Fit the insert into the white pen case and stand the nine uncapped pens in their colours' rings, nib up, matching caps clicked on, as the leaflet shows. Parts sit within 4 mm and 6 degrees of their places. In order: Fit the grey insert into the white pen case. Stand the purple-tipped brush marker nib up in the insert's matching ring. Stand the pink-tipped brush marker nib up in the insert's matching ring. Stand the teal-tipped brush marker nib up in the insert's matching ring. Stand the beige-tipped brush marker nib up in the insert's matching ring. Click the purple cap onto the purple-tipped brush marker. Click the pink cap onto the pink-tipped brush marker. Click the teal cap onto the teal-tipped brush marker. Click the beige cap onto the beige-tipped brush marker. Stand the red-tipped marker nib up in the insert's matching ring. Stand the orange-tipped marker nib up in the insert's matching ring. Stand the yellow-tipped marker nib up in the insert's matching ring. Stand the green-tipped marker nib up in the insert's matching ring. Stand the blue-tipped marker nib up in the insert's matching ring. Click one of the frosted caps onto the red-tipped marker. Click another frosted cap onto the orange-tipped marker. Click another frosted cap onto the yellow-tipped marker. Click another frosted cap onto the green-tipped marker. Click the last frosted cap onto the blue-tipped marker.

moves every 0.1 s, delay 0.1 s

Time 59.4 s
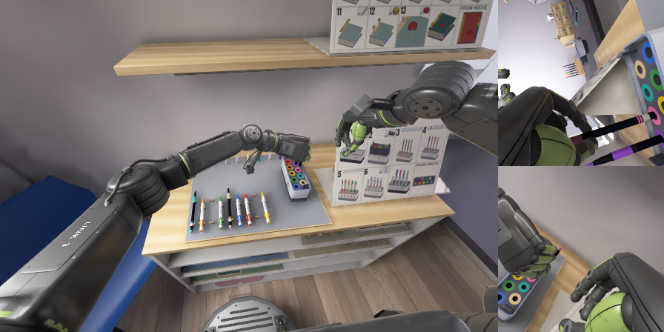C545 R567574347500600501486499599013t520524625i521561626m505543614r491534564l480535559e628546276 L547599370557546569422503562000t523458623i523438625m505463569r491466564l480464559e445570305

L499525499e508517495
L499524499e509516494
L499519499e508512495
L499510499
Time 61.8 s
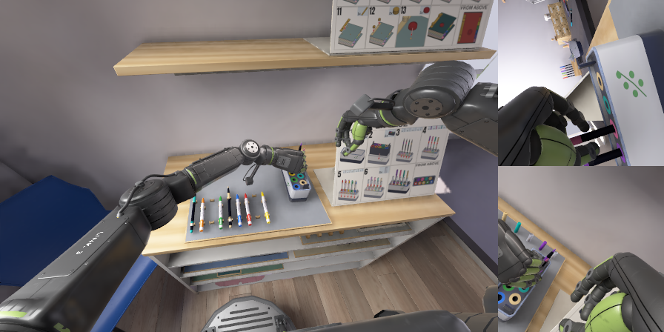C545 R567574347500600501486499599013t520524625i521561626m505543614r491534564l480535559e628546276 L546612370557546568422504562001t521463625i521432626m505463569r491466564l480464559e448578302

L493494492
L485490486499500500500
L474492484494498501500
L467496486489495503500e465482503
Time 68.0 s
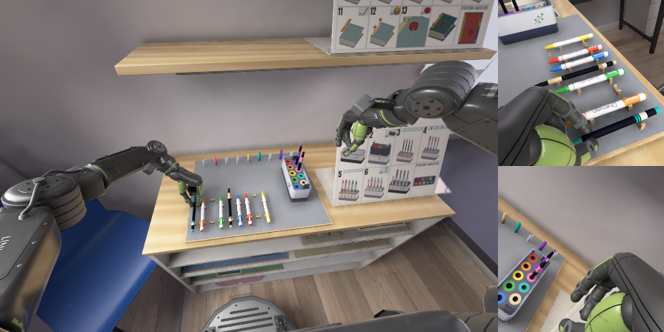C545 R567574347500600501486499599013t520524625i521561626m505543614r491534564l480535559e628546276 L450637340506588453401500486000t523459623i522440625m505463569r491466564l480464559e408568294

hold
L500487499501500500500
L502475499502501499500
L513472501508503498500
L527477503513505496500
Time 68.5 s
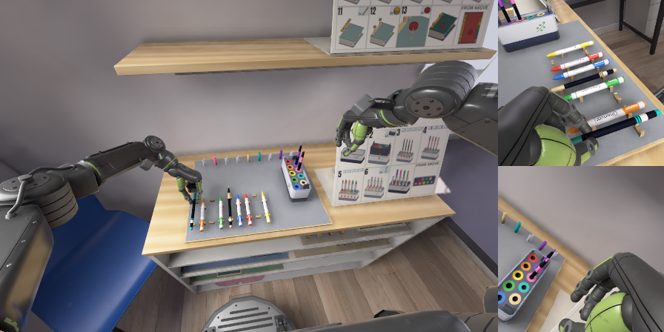C545 R567574347500600501486499599013t520524625i521561626m505543614r491534564l480535559e628546276 L451631340507589456401501487000t523459623i522439625m505463569r491466564l480464559e406565294

L535479504516506495500
L537481504517507495500e499489501
L537481504517507495500
L536482504517507495500
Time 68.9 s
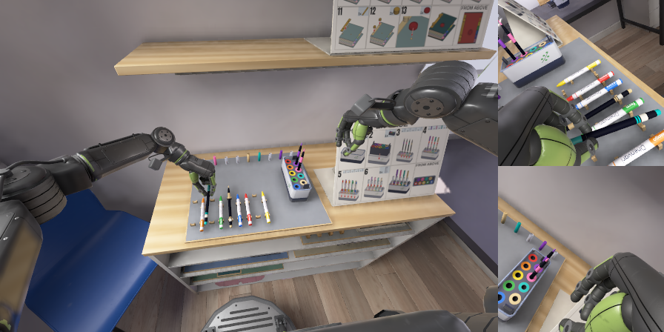C545 R567574347500600501486499599013t520524625i521561626m505543614r491534564l480535559e628546276 L466622343509597477400509498000t523458623i522439626m505463569r491466564l480464559e403560293

L536482504517507495500
L536482504517507495500e507495505
L536483504517507494500e508496505
L536483504517507494500e509495506
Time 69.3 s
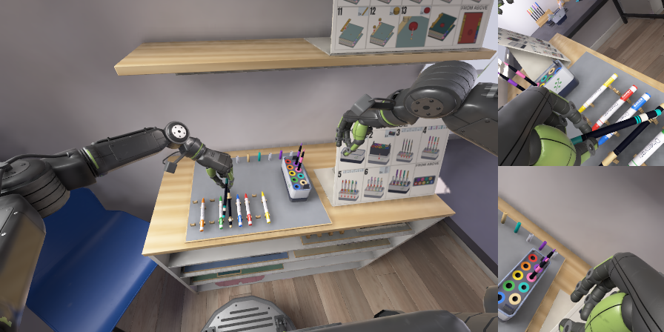C545 R567574347500600501486499599013t520524625i521561626m505543614r491534564l480535559e628546276 L482615347514599501402514511000t523458623i522439626m505463569r491466564l480464559e405558295

L535483504516507495500e512498507
L535483504516507495500e513500507
L536483505517506495500e512499506
L535484504517506495500e514501507
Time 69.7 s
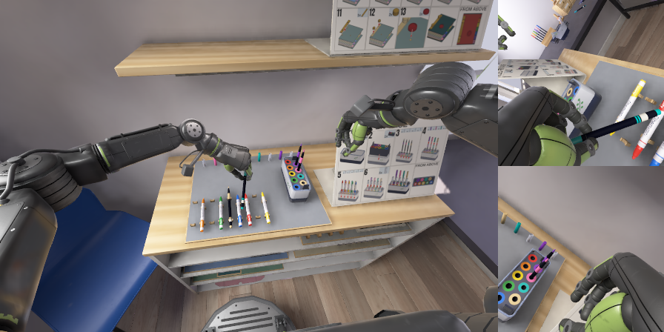C545 R567574347500600501486499599013t520524625i521561626m505543614r491534564l480535559e628546276 L498609350523595522405517526000t523458623i522439626m505463569r491466564l480464559e410557298

L535483504517507495500e514500506
L536483504517507494500e517501507
L535485505517507495500e520502508
L535484505517507495500e520503507
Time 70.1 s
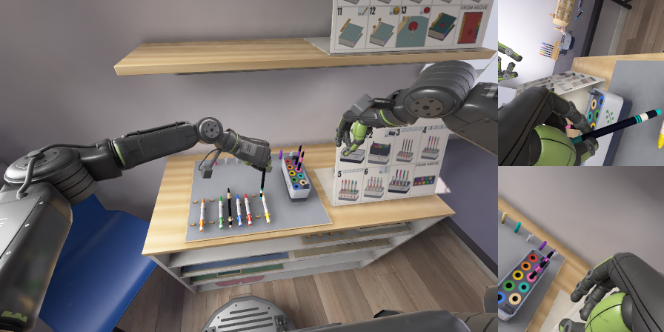C545 R567574347500600501486499599013t520524625i521561626m505543614r491534564l480535559e628546276 L514601354532585543409515539000t523458623i522439626m505463569r491466564l480464559e416556301

L535484505517507495500e520504506
L535484505517507494500e522506506
L535484505517507495500e524505506
L535484505517507495500e525507505
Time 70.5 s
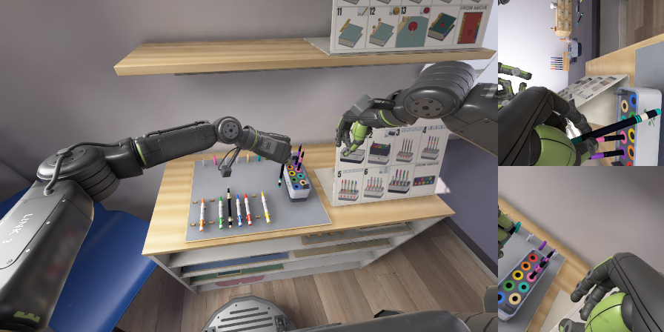C545 R567574347500600501486499599013t520524625i521561626m505543614r491534564l480535559e628546276 L529595357543569558415510551000t523458623i522439626m505463569r491466564l480464559e425558304

L535484505517507495500e527510504
L533487505516506495500e526512502
L525499504513505496500e522516500
L515511502508503497500e515519498
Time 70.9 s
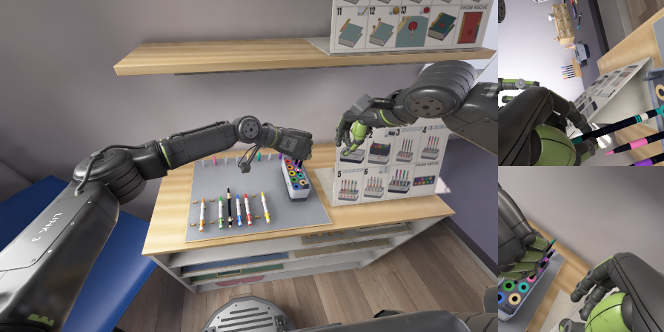C545 R567574347500600501486499599013t520524625i521561626m505543614r491534564l480535559e628546276 L545589361553551568421501561000t523458623i522439626m505463569r491466564l480464559e435561306

L506510500
L501503499
hold
hold
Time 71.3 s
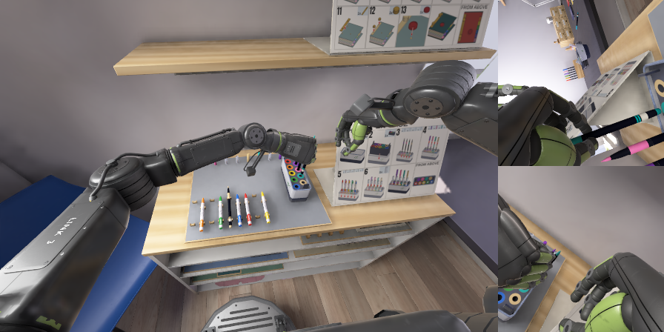C545 R567574347500600501486499599013t520524625i521561626m505543614r491534564l480535559e628546277 L548592361555547569422500562000t523458623i522439626m505463569r491466564l480464559e439566305

L499498499501500500500
hold
L499500499500500500500
L499502499
L499504500
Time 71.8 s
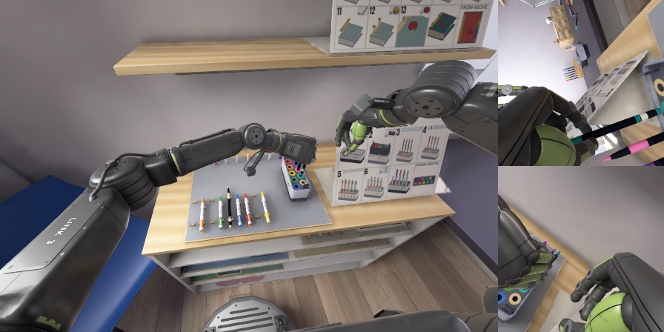C545 R567574347500600501486499599013t520524625i521561626m505543614r491534564l480535559e628546277 L548592361555547569422499562000t523458623i522439626m505463569r491466564l480464559e439566305

L499504500
L499504500
L500504499
L500504499
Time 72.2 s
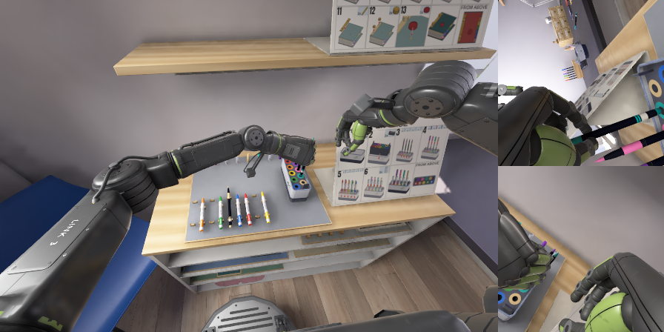C545 R567574347500600501486499599013t520524625i521561626m505543614r491534564l480535559e628546276 L548594362555547569422500562000t523458623i522439626m505463569r491466564l480464559e440568305

L499504499
hold
L499500498
hold
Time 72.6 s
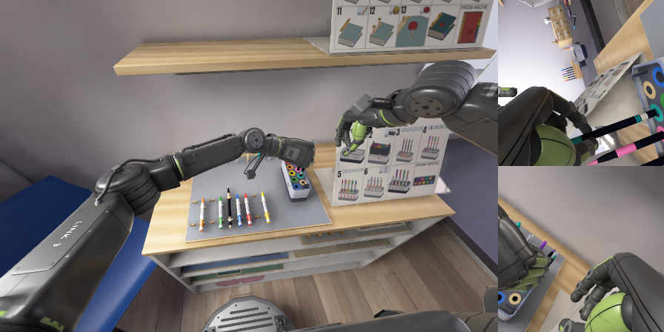C545 R567574347500600501486499599013t520524625i521561626m505543614r491534564l480535559e628546276 L548596362555547569422500562000t523458623i522439626m505463569r491466564l480464559e440569305

hold
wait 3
L498498499
hold
hold
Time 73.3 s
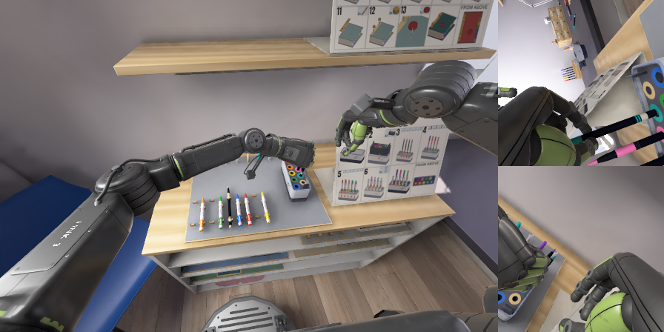C545 R567574347500600501486499599013t520524625i521561626m505543614r491534564l480535559e628546276 L547596362555547569422499562000t523458623i522439626m505463569r491466564l480464559e440569305

hold
L499509498
L498519498500500499500
L498526498
L499526499e505517494
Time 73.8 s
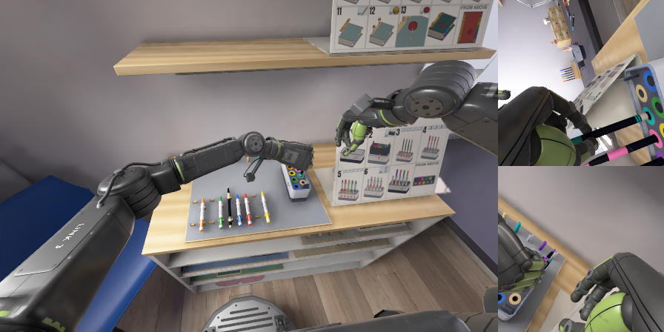C545 R567574347500600501486499599013t520524625i521561626m505543614r491534564l480535559e628546277 L547601362555547569422500562000t523458623i522439626m505463569r491466564l480464559e440572304

L500524499
L499520499
L499512498
hold
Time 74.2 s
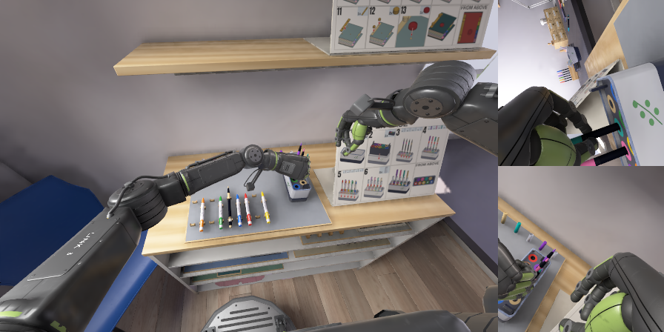C545 R567574347500600501486499599013t520524625i521561626m505543614r491534564l480535559e628546276 L547611362555547569422500562000t523458623i522439626m505463569r491466564l480464559e442580301

hold
hold
Lt502510502i500497500
Lt504512502
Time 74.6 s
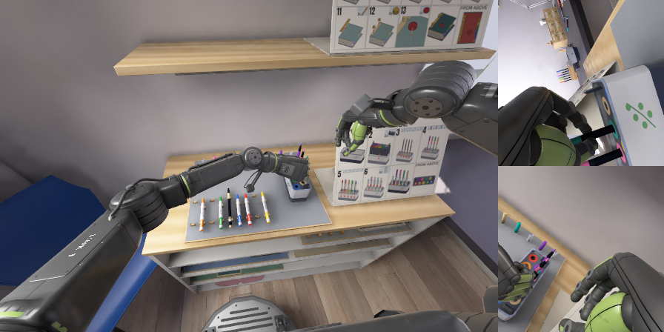C545 R567574347500600501486499599013t520524625i521561626m505543614r491534564l480535559e628546277 L547612362555546569422500562000t522459623i522438626m505463569r491466564l480464559e442580301

Lt505513502
Lt500506501i500496500
L499498499t497498500i499498500
Lt496494500
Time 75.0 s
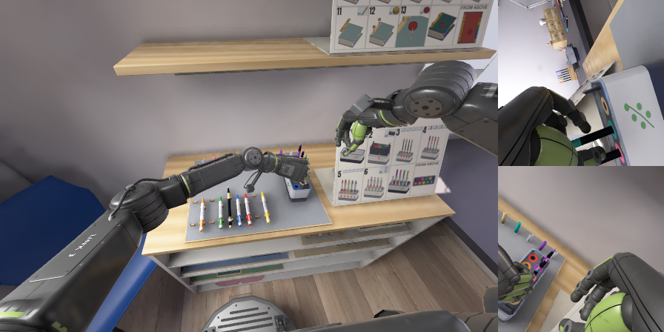C545 R567574347500600501486499599013t520524625i521561626m505543614r491534564l480535559e628546276 L547613362555547569422500562008t526471625i522434625m505463569r491466564l480464559e442580301

Lt497494500
hold
hold
hold
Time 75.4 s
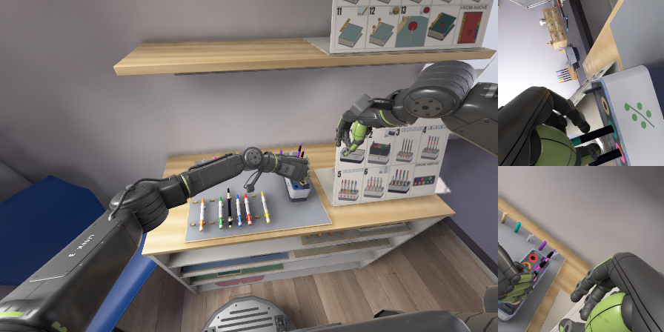C545 R567574347500600501486499599013t520524625i521561626m505543614r491534564l480535559e628546277 L547612362555547569422500562001t522465625i521434625m505463569r491466564l480464559e442580301

hold
hold
hold
hold
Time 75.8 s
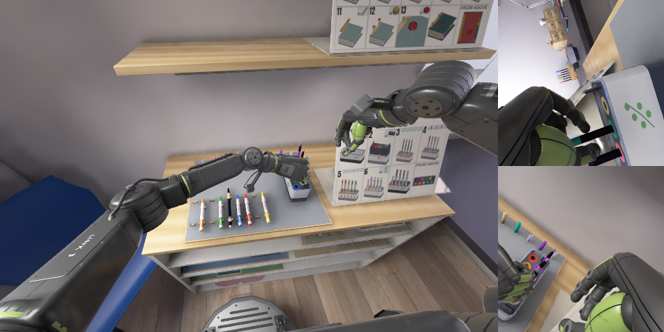C545 R567574347500600501486499599013t520524625i521561626m505543614r491534564l480535559e628546277 L547612362555547569422500562001t522465625i521434625m505463569r491466564l480464559e442580301

L493494492
L487490486499499500500
L479491486495497501500
L474496489489495503500e475478504
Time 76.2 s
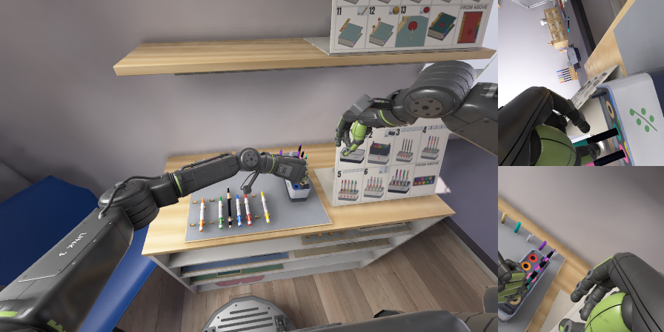C545 R567574347500600501486499599013t520524625i521561626m505543614r491534564l480535559e627546276 L544610358554548569421501561001t522465625i521434625m505463569r491466564l480464559e438579301

L469502494482492505500
L466505497477490507500
L461508499473488508500
L456509500470487509500e484480500
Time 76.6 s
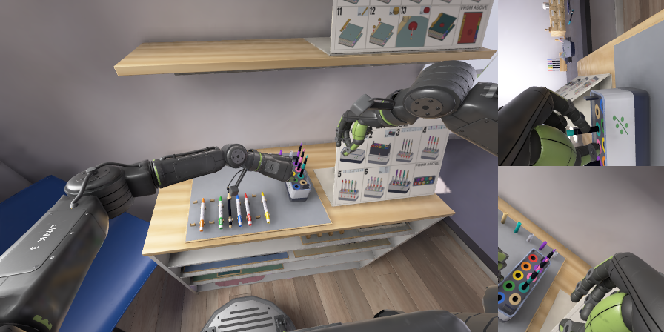C545 R567574347500600501486499599013t520524625i521561626m505543614r491534564l480535559e628546277 L530612356542569559414510549001t522465625i521434625m505463569r491466564l480464559e428569302

L453510501469486509500e487483500
L453510502469485509500e491487500
L453511502468485509500e495491500
L453512502468485509500e500496501
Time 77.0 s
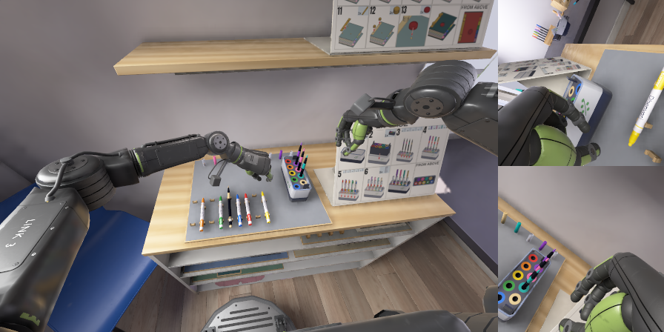C545 R567574347500600501486499599013t520524625i521561626m505543614r491534564l480535559e628546276 L509618355522594527404516523001t522465625i521434625m505463569r491466564l480464559e422562302

L455512502469486509500e504499501
L457512502472487509500e508501503
L464510501476489507500e510503503
L470508501480491506500
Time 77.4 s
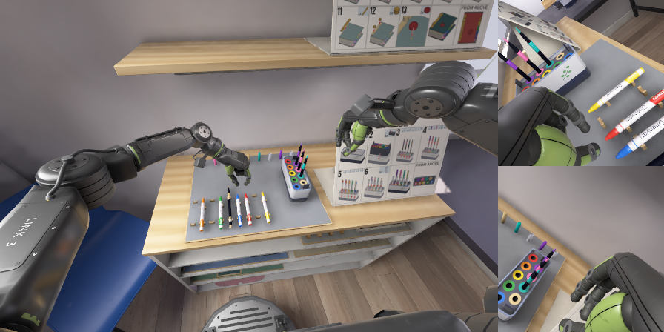C545 R567574347500600501486499599013t520524625i521561626m505543614r491534564l480535559e628546276 L490624354509599487400508497001t522465625i521434625m505463569r491466564l480464559e422561302

L475507500484493505500
L479506500487494504500
L487503500492497503500
hold
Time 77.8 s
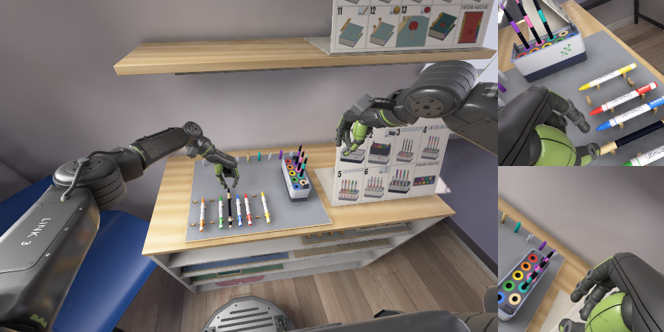C545 R567574347500600501486499599013t520524625i521561626m505543614r491534564l480535559e628546276 L480627354506594465401501486001t522465625i521434625m505463569r491466564l480464559e426563303

hold
L499499498501500500500
hold
hold
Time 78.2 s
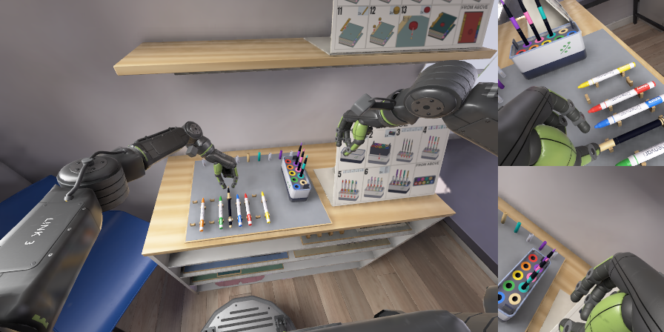C545 R567574347500600501486499599013t520524625i521561626m505543614r491534564l480535559e628546276 L480627354505593464401500486001t522465625i521434625m505463569r491466564l480464559e427564304

Lt500504499i500503500
hold
Li500502500
hold
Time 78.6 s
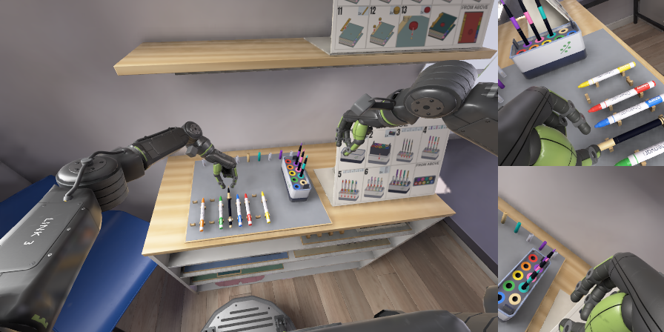C545 R567574347500600501486499599013t520524625i521561626m505543614r491534564l480535559e628546276 L480627354505593465401500486003t522468624i521437625m505463569r491466564l480464559e427563303

hold
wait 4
L501506490496500500500
L502513482493500499500
L502517479492500499500
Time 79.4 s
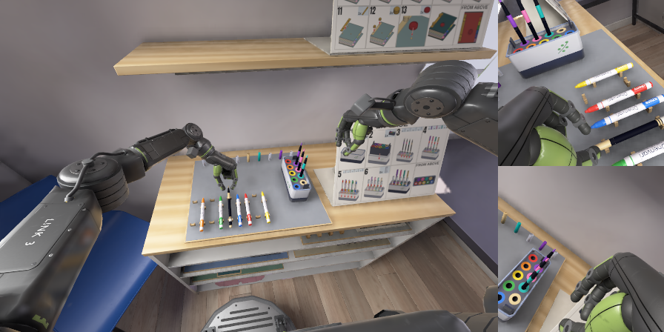C545 R567574347500600501486499599013t520524625i521561626m505543614r491534564l480535559e628546276 L480629351505592461401499486004t522468624i521437625m505463569r491466564l480464559e427564303

L501516482493500499500
L501514486496500499500
L500511491
L499506495
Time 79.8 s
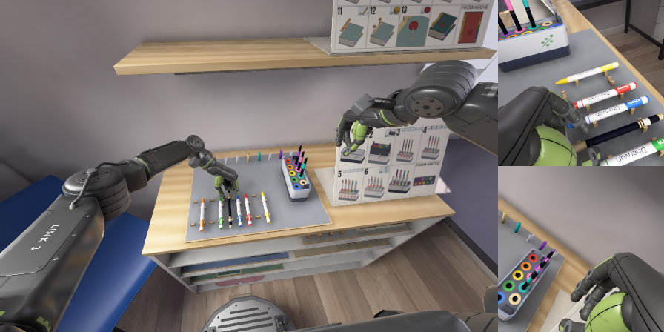C545 R567574347500600501486499599013t520524625i521561626m505543614r491534564l480535559e628546276 L481635345507588454401500486004t522468624i521437625m505463569r491466564l480464559e426569302

hold
L500499499500500500500t500500501
hold
hold
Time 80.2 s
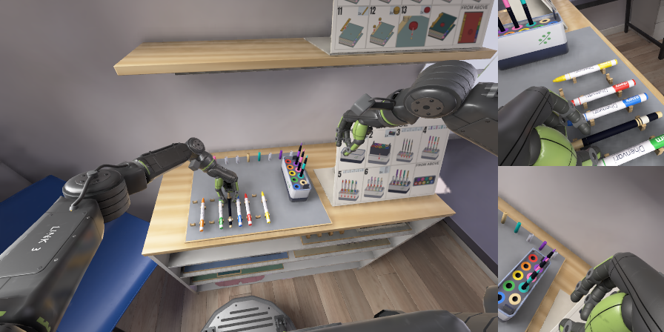C545 R567574347500600501486499599013t520524625i521561626m505543614r491534564l480535559e628546276 L481637344507588454401500486004t522469625i521437625m505463569r491466564l480464559e426571301

Lt500493499i500503500
Lt500487497i500506498
Lt501487496i500506498
Lt501487496i500506498
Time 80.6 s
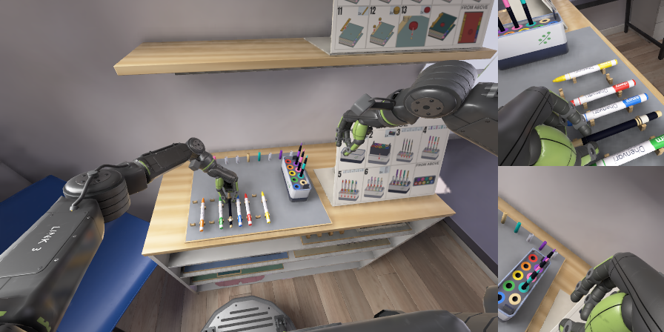C545 R567574347500600501486499599013t520524625i521561626m505543614r491534564l480535559e628546276 L481637344506588454401500486000t522462624i521440625m505463569r491466564l480464559e426571301

Lt501486495i500506498
Lt502486495
hold
hold
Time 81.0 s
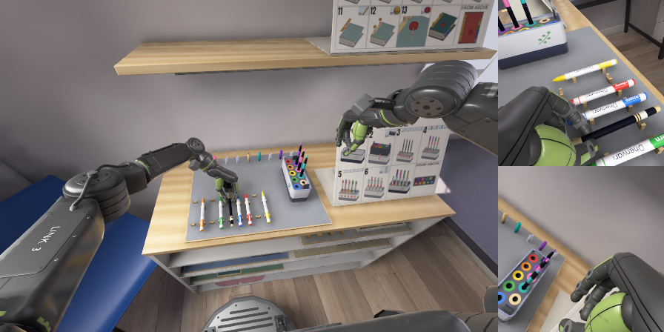C545 R567574347500600501486499599013t520524625i521561626m505543614r491534564l480535559e628546276 L481637344506588454401500486000t523460624i522440625m505463569r491466564l480464559e426571301

Lt501488495i500507498
Li500508497
hold
hold
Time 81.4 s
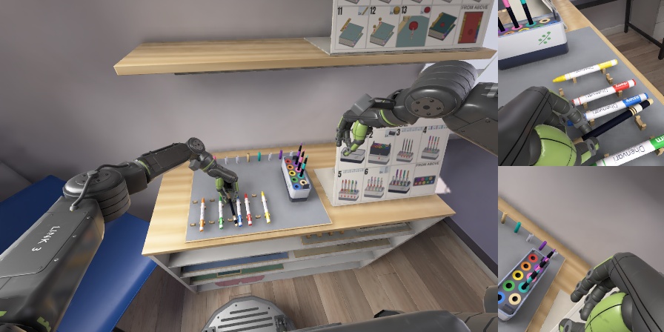C545 R567574347500600501486499599013t520524625i521561626m505543614r491534564l480535559e628546276 L481637344506588454401500486000t524459623i522439625m505463569r491466564l480464559e426571301

L498486498e495491501
L499474498502501499500e489482502
L507470499508503498500
L518473499513505496500
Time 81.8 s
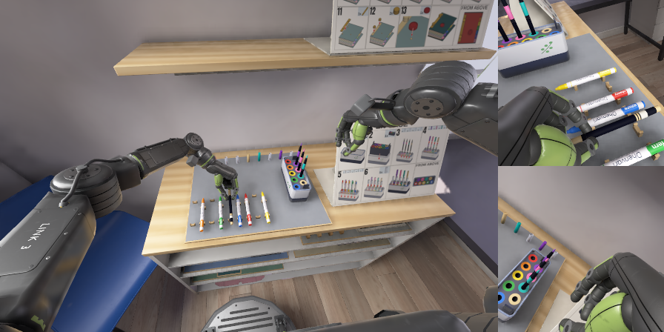C545 R567574347500600501486499599013t520524625i521561626m505543614r491534564l480535559e628546276 L482630344507590456401501487000t523458623i523438625m505463569r491466564l480464559e423567302

L523473500516507495500
L524475500516507495500
L524477500517507495500
L525478500517507495500e498488500
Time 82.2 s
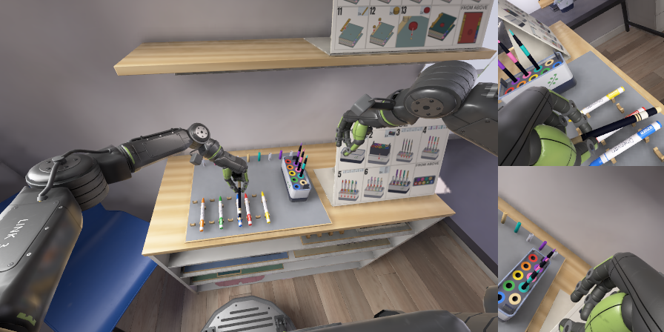C545 R567574347500600501486499599013t520524625i521561626m505543614r491534564l480535559e628546276 L492620345509597477400509498000t523458623i523438625m505463569r491466564l480464559e419560301

L525479499517507495500e500488501
L524480499516507495500e500491500
L524480499516507494500e503493502
L524481500517507494500
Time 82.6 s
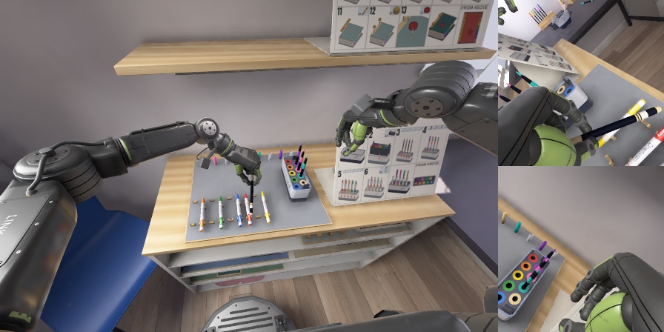C545 R567574347500600501486499599013t520524625i521561626m505543614r491534564l480535559e628546276 L503611347515599500402515511000t523458623i523438625m505463569r491466564l480464559e419555302

L524481500517506495500
L524482500517506495500
L524482500517507495500
L524484500517507495500
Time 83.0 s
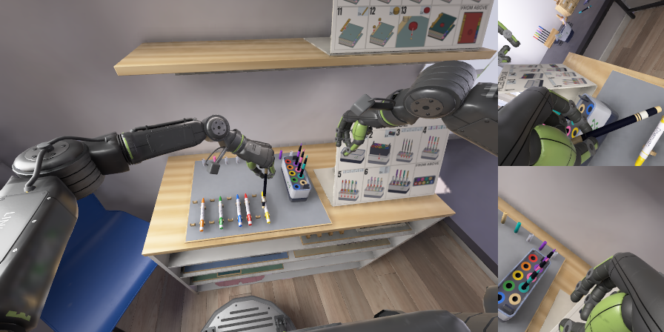C545 R567574347500600501486499599013t520524625i521561626m505543614r491534564l480535559e628546276 L514604348523595523405517525000t523458623i523438625m505463569r491466564l480464559e420553303

L524485499517507495500
L523485499517507495500e509498503
L523486500516507494500e510499503
L524486501516507494500e511501503
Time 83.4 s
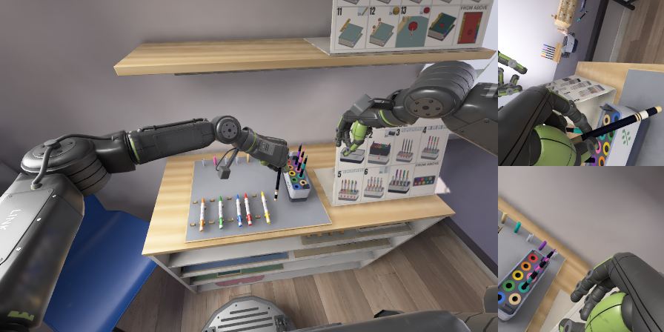C545 R567574347500600501486499599013t520524625i521561626m505543614r491534564l480535559e628546276 L525598350532584543409515539000t523458623i523438625m505463569r491466564l480464559e423553304

L524487500517507495500e512505503
L524488500517506495500e513506503
L524487500517506495500e514506503
L523490501517507495500e513508502
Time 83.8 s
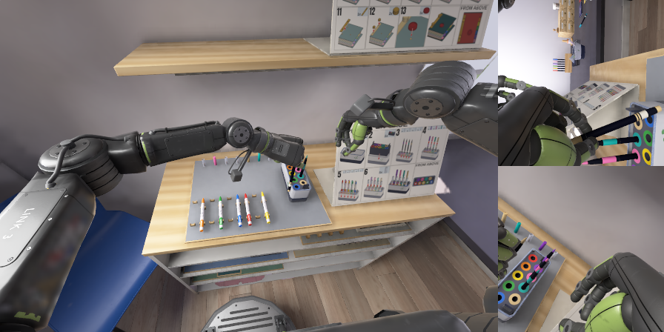C545 R567574347500600501486499599013t520524625i521561626m505543614r491534564l480535559e628546276 L536592351543569558414510551000t523458623i523438625m505463569r491466564l480464559e428554305

L523491501517507495500
L522493501516506495500
L517503501513505496500
L511513500508504497500
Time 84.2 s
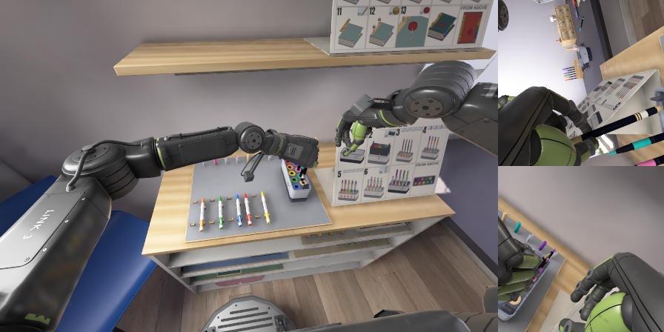C545 R567574347500600501486499599013t520524625i521561626m505543614r491534564l480535559e628546276 L546588353553551568420502560000t523458623i523438625m505463569r491466564l480464559e433557306

L504511500504502498500
hold
hold
hold
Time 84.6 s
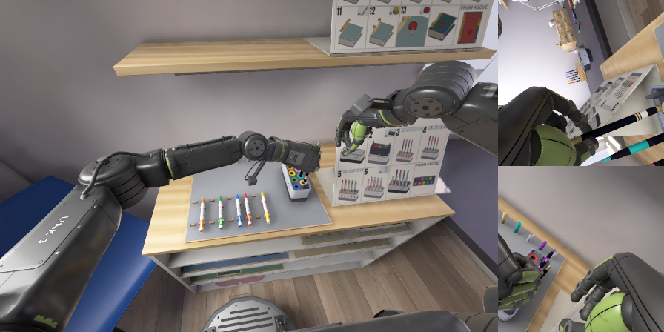C545 R567574347500600501486499599013t520524625i521561626m505543614r491534564l480535559e628546277 L549592353556546569422500563000t523458623i523438625m505463569r491466564l480464559e436564305

hold
L500501500
L500502501
L499503502
L499503503
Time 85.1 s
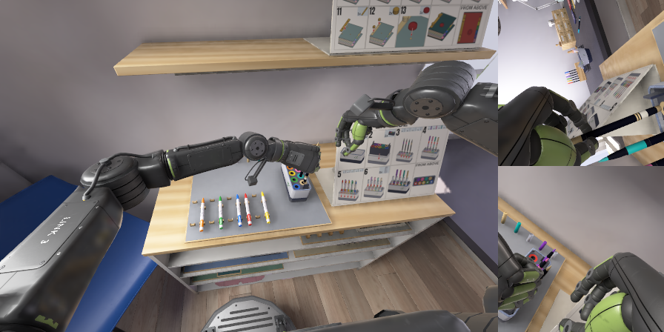C545 R567574347500600501486499599013t520524625i521561626m505543614r491534564l480535559e628546276 L549593354556546569422500563000t523458623i523438625m505463569r491466564l480464559e436565305

L499504501
L499504499
L499504499
L499503499
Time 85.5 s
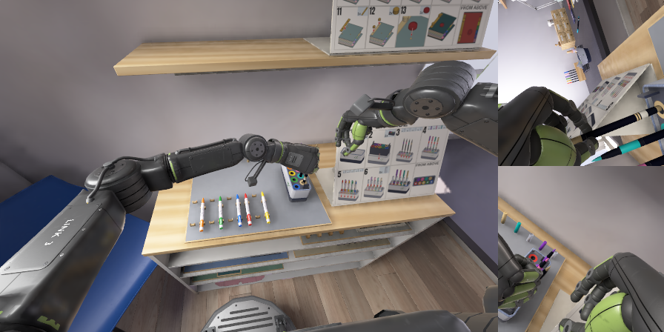C545 R567574347500600501486499599013t520524625i521561626m505543614r491534564l480535559e628546276 L549595355556546569422500563000t523458623i523438625m505463569r491466564l480464559e437567305

L499502498
hold
hold
L499500499501500500500
L499509497502500500500
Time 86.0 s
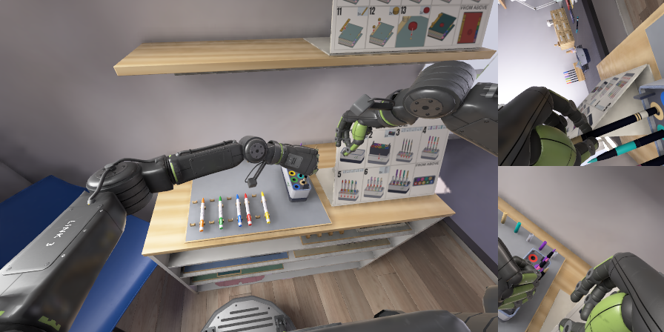C545 R567574347500600501486499599013t520524625i521561626m505543614r491534564l480535559e628546276 L549596355556546569422500563000t523458623i523438625m505463569r491466564l480464559e437568305

L498519496503500499500e500513497
L498525497
L499526498
L500523498501500500500
